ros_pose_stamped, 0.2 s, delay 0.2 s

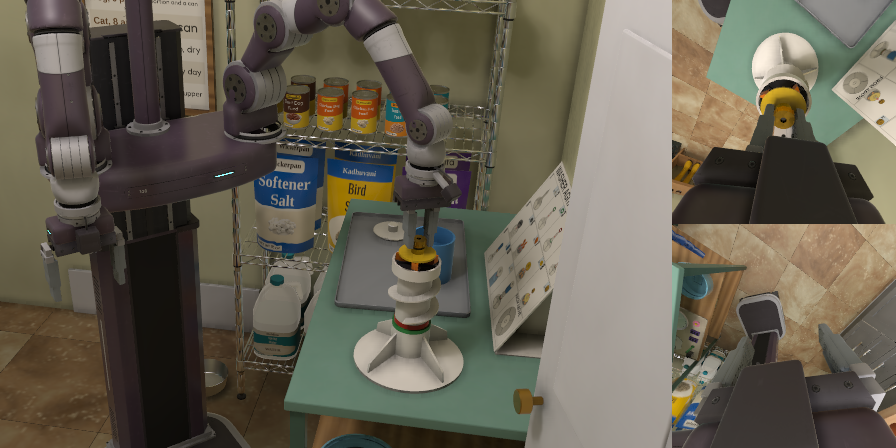R 320 -261 273, 0 0 -100, 0 -100 0, 94. L 473 310 273, 0 -1 -100, 31 95 0, 28. Base. Camera 1468 -554 968, -74 50 -46, 55 84 3
right_pose: {position: {x: 0.3201, y: -0.2609, z: 0.2731}, orientation: {x: -1.000, y: 0.000, z: 0.001, w: 0.000}}
right_gripper: {position: 0.0940}
left_pose: {position: {x: 0.4731, y: 0.3096, z: 0.2726}, orientation: {x: 0.155, y: 0.988, z: -0.003, w: 0.001}}
left_gripper: {position: 0.0284}
base: {forward: 0.0000, left: 0.0000, turn_left: 0.000}

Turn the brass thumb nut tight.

right_pose: {position: {x: 0.3201, y: -0.2612, z: 0.2730}, orientation: {x: -1.000, y: 0.000, z: 0.001, w: 0.000}}
left_pose: {position: {x: 0.4736, y: 0.3092, z: 0.2726}, orientation: {x: 0.572, y: 0.820, z: 0.001, w: 0.001}}
left_gripper: {position: 0.0205}
